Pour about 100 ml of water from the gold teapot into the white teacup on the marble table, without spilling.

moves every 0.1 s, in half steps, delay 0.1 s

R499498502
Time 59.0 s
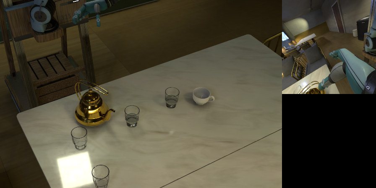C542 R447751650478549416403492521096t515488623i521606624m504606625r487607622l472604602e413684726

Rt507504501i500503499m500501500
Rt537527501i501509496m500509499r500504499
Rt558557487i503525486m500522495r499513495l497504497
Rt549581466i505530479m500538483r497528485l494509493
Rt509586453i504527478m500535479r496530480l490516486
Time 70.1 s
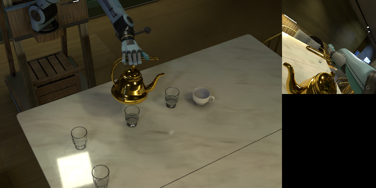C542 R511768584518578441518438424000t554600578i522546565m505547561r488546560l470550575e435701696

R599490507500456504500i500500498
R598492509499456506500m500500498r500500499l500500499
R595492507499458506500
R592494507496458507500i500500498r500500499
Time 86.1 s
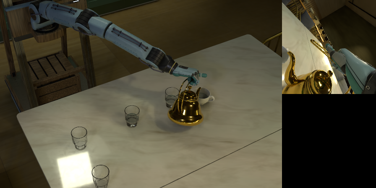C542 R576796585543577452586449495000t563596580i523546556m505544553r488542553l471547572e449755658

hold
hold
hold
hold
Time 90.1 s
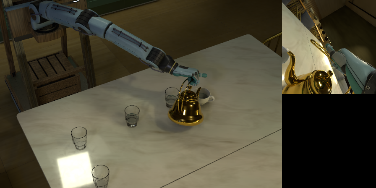C542 R576796585543577452586449495000t563596580i523546556m505544553r488542553l471547572e449755658

hold
hold
hold
hold
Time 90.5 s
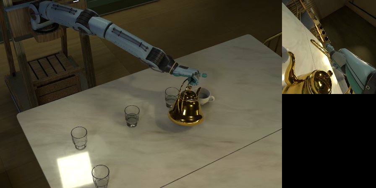C542 R576796585543577452586449495000t563596580i523546556m505544553r488542553l471547572e449755658

hold
hold
hold
hold
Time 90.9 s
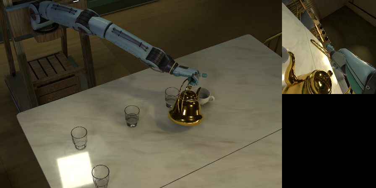C542 R576796585543577452586449495000t563596580i523546556m505544553r488542553l471547572e449755658

hold
hold
hold
hold
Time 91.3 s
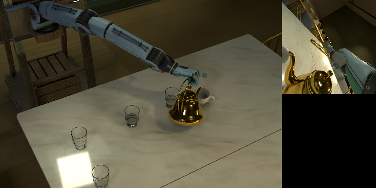C542 R576796585543577452586449495000t563596580i523546556m505544553r488542553l471547572e449755658

hold
hold
hold
hold
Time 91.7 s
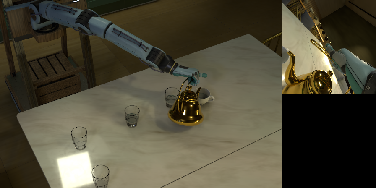C542 R576796585543577452586449495000t563596580i523546556m505544553r488542553l471547572e449755658

hold
R499490506498500504500
R500488509494500506500
R503486515488500509500
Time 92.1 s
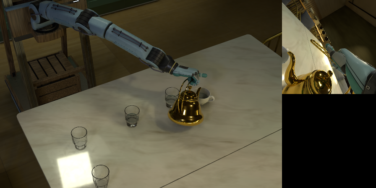C542 R576796585543577452586449495000t563596580i523546556m505544553r488542553l471547572e449755658

R505486516483500511500l500500499
R507488520482500513500
R507488520481500514500
R507488520479500513500
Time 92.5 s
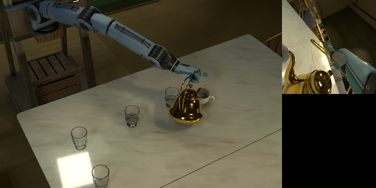C542 R577795587539575447588453498000t563596579i523546556m505544553r488542553l471547572e451753661

R507488520479500513500
R505490519483500511500
R505488516485500510500
hold
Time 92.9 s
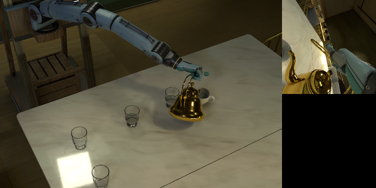C542 R579795590535572439591459503000t563596579i523546556m505544553r488542553l471547571e455750667

hold
hold
hold
hold
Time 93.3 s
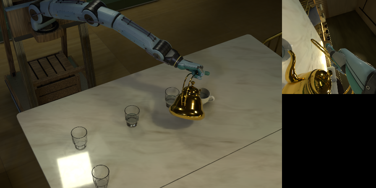C542 R579794591533570437592460504000t563597579i523546556m505544553r488542553l471547571e456749669

hold
R496492500
hold
hold
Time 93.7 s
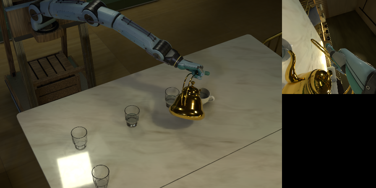C542 R579794591533570437592460504000t563597579i523546556m505544553r488542553l471547571e456749669

R496492503
hold
hold
hold
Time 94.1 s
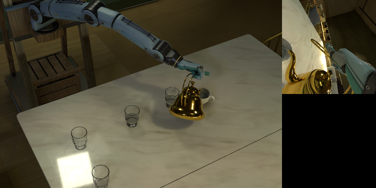C542 R579794590533570437592461504000t563597579i523546556m505544553r488542553l471547571e456749669

hold
hold
hold
hold
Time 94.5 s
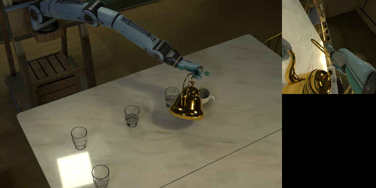C542 R579794590533570437592460504000t563597579i523546556m505544553r488542553l471547571e456749669

hold
hold
R496492503
R491498495505500498500
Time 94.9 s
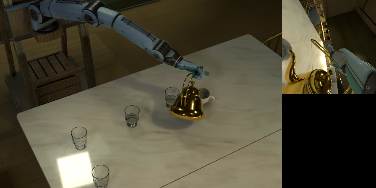C542 R579794590533570437592460504000t563597579i523546556m505544553r488542553l471547571e456749669

R487502486513500493500
R482502479519500490500
R482496479521500487500
R482492479523500488500
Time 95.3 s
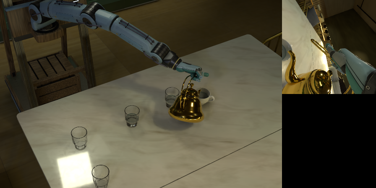C542 R578796588536573442590457501000t563597579i523546556m505544553r488542553l471547571e453751664

R483492481523500488500
R487492486
hold
R496492500503498499500
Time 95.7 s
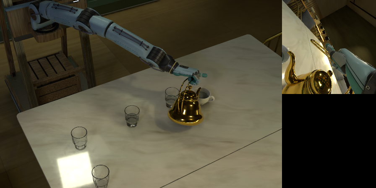C542 R576796585542577452586450495000t563596579i523546556m505544553r488542553l471547571e449755658

hold
hold
hold
hold
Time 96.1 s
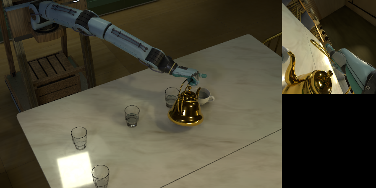C542 R576796585543577453586449495000t563596580i523546556m505544553r488542553l471547571e448756657

hold
hold
R497490505
hold
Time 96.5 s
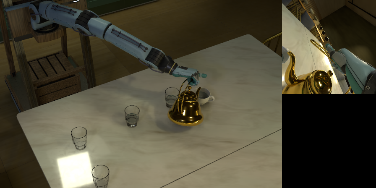C542 R576796585543577453586449495000t563596580i523546556m505544553r488542553l471547571e448756657

hold
hold
hold
hold
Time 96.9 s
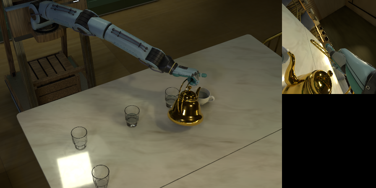C542 R576796585543577453586449495000t563596580i523546556m505544553r488542553l471547571e448756657

hold
hold
hold
R498484504
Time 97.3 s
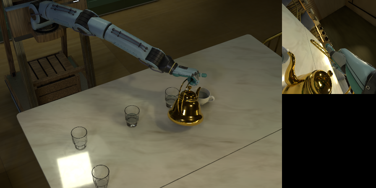C542 R576796585543577453586449495000t563596580i523546556m505544553r488542553l471547571e448756657

R498476504
R498462504502500501500
R496452503503500499500
R496440503503500499500
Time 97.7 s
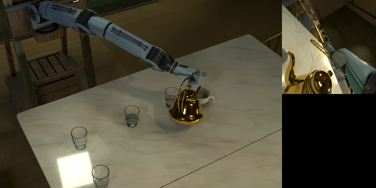C542 R576794585544577454586448495000t563596580i523546556m505544553r488542553l471547571e448755657

R495432504504502497500
R491424504505504498500
R484422505507506499500
R475426504508510498500
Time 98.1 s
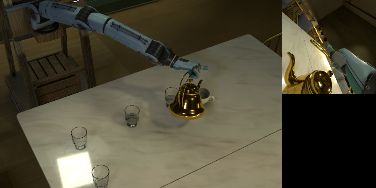C542 R576784585545578456584447492000t563596580i523546556m505544553r488542553l471547571e448751659

R466434504508514498500
R455444503508520498500
R445454500507526499500
R434464500507530499500
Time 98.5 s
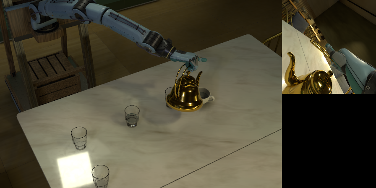C542 R570773586543579456582445481000t564596580i523546556m505544553r488542553l471547571e445736664

R424472497507534499500
R418476496508536498500
R416478495506536497500
R413478496506536497500t497502499
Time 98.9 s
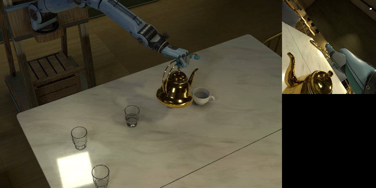C542 R560770585537580453576445466000t564596580i523546556m505544553r488542553l471547571e444724673

R412480495505538498500t494503499l500500499
R411482496505538498500
R411484496505540498500t495502499
R409484495505540498500t496502499
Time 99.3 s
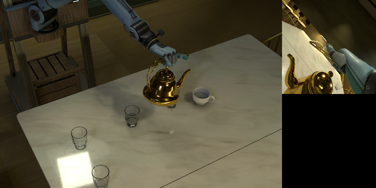C542 R543769584529581449563444447000t559598579i523546556m505544553r488542552l471547571e447714692

R408486497505540498500
R405490498504540500500
R402492499504542500500t499500500
R402492499504542500500
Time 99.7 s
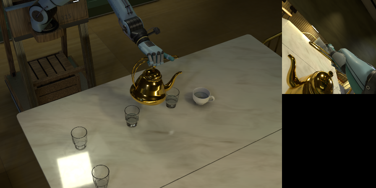C542 R529768582520582446550444433000t555600578i523546556m505544553r488542552l471547571e453714704

R402492499504542500500t499500500e570568584
R402492499504542500500e569578574
R402492499504542500500e566586562
R403492501503542499500e562590550
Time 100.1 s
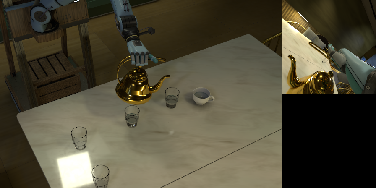C542 R512768581509583445531446422000t554600578i523546556m505544553r488543552l471547570e463722718

R403494501503542499500e555590537
R401496502504542497500e549588527
R401494502504542497500e542584514
R401494502504540497500e536578506
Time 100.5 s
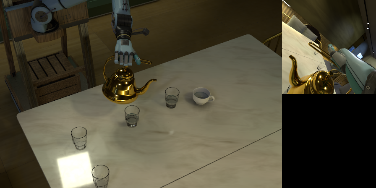C542 R495768581498584446509446416000t554600578i523546556m505544553r488543552l471547570e471736725

R401496502504540497500
R405504502504538497500r500501499
R409514503503536499500l500500499
R421524502503532499500
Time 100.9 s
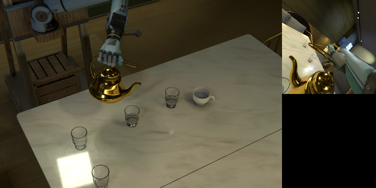C542 R478768581488585449488447416000t554600578i523546556m505544553r488543552l471547570e477748726

R428536502501530498500
R437548502502526496500r500501499
R445558504503522499500
R454570504503518499500e511558488
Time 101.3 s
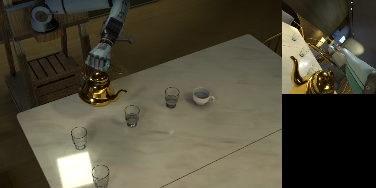C542 R465775581480585452472448419000t554600578i523546556m505544553r488543552l471547570e480758724

R464580503503514499500e510560490
R470582501503512499500e512558491
R474576502503510499500e508550493
R477566504503508499500e505544496
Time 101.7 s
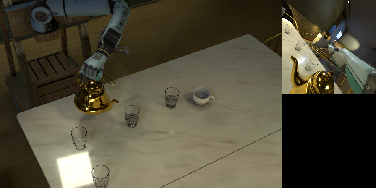C542 R459789581477586454464448422000t554600578i523546556m505544553r488543552l471547570e482769723

R482556504502508501500e503536495
R486544504e502528496
R489532503e501524494
R492518502503502499500e501514498
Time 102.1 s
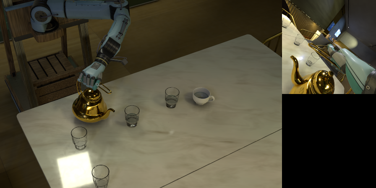C542 R455801581474586455461448424000t554600578i523546556m505544553r488543552l471547570e482777722

R496508503e500506496
R498502504504502497500e500498500
Rl500500499e499498497
Rr500501499
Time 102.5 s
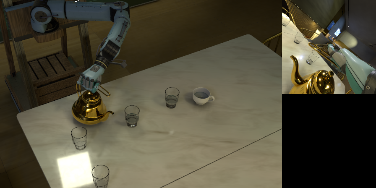C542 R454804581474586456460449424000t554600578i523546556m505544553r488543552l471547570e483779722

hold
hold
R499498502r499501499
hold
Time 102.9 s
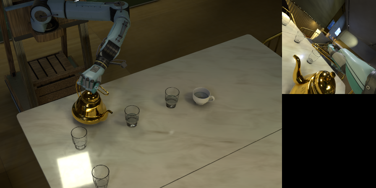C542 R454804581475587457460450423000t554600578i523546556m505544553r488543551l471548569e483779721

hold
R497502501500500500500i500500499m500501499r500500499
Rt502499500i499498510m500498512r501498512l500501504
Rt507497501i499508534m500507538r501506536l499509515
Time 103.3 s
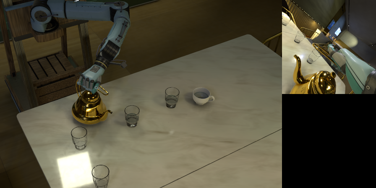C542 R454804581475587457460450423000t554600578i523546555m505544553r487543551l471548569e483779721

R499500502500500500500t508497502i500532548m500536555r500529550l497516519
Rt507497501i501538539m499541542r499541541l498515515
Rt504498501i501528516r498531519l499512507
R499496502i501510502m500513503r499513504l499507503
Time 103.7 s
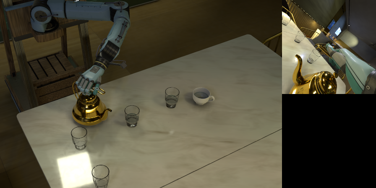C542 R454805581475587457460450423000t562597580i522571603m505571608r488565602l469562588e482779721

hold
R499494502
R499484502
R499470502
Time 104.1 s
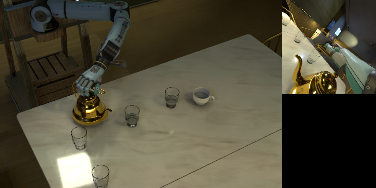C542 R455805581475587457460450423000t564596580i523580605m505583611r487578606l468568591e483779721

R497448501
R498430504
R497416514
R499408527e496450520
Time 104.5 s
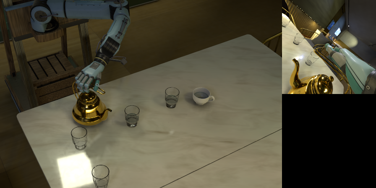C542 R454798581475587457460450423000t564596580i523581605m505584611r487578606l468568591e482774721

R500398546e495448538
R499396559e494452552
R499406559
R498428549
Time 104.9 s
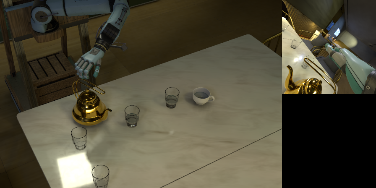C542 R455782587475587457460450423000t564596580i523581605m505584611r487578606l468568591e481765727

R498456529
R498478515
hold
hold
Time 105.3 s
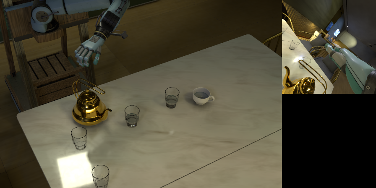C542 R455772594475587457460450423000t564596580i523581605m505584611r487578606l468568591e481761732

hold
hold
hold
hold
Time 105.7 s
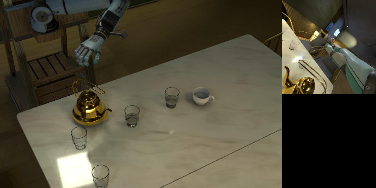C542 R455772594475587457460450423000t564596580i523581605m505584611r487578606l468568591e481761732

R498500499
hold
hold
hold
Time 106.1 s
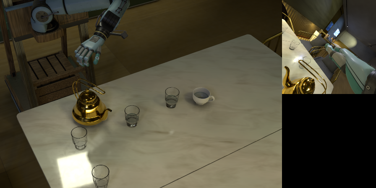C542 R455773593475587457460450423000t564596580i523581605m505584611r487578606l468568591e481761732

R494508494496500498500
R491520488492500498500
R485540478488502498500
R481552471483502498500
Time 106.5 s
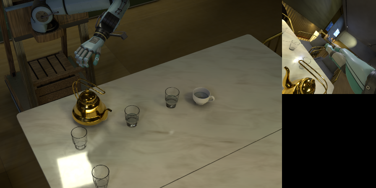C542 R454774592475586455459449424000t564596580i523581605m505584611r487578606l468568591e481762731

R480562466480504498500
R480566466479502497500
R481568471480502498500e507590483
R485572478485502498500
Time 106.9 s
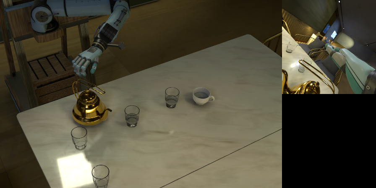C542 R452784587475581447458442431000t564596580i523581605m505584611r487578606l468568591e483773729

R490578485
R494580494
R497570501
R499552502
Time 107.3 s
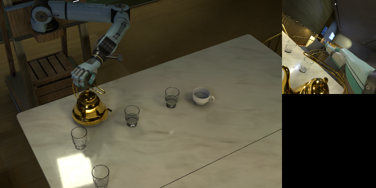C542 R450797583475578442457438435000t564596580i523581605m505584611r487578606l468568591e483786727

R499532502
hold
hold
Ri500495498m500494498r500495498l501496498
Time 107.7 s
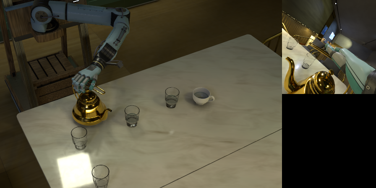C542 R450804583475577442457437435000t564596580i523581605m505584611r487578606l468568591e483791727

Ri499487493m500486492r501487492l502490493
Ri499487493m500486492r501487492l502490493
Ri499488492m500488491r500488491l501491492
Ri500490491m500489490r500490490l501492492
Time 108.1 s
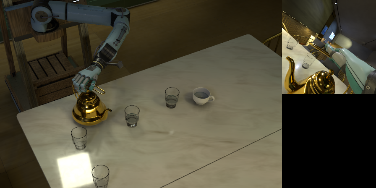C542 R450804583475578442457438435000t564596580i522569599m505571604r488567599l470560585e483791727

Ri500492490m500491489r500491490l501493491
Ri500493490m500492489r500493489l501495491
Ri500494490m500493489r500494489l500501502
Ri500494490m501493488r500494489
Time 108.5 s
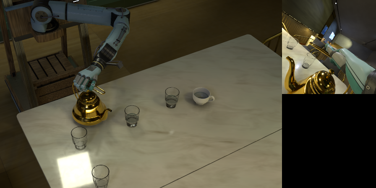C542 R450805583475578442457438435000t564596580i522558587m504559590r488555586l471551575e483791727

Ri500494489m500493488r500494488
Ri500495489m500494488r500495488
Ri500500499m500500499r500500499l500499499
Rt499501500i501500500m500501500r500500501
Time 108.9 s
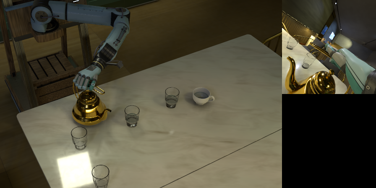C542 R450804583475578442457438435000t564596580i522550573m505550575r488547570l471553580e483791727

Rt497501499i501500500m500501500r500501500
Ri500500499m500500499r500500499l500499498
Rt497501499m500500499
Rt495502499i500500499m500500499r500500499l500499498
